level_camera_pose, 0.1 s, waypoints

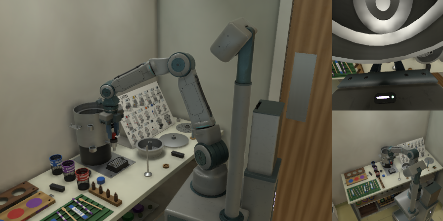R -255 665 1340, 0 100 0, 59 0 81, 33. Base. Camera 842, 0 38 93, 100 1 0
R436666585500600500559500581033 B500500500

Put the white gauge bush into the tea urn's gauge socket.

R437659586500600500559500581034
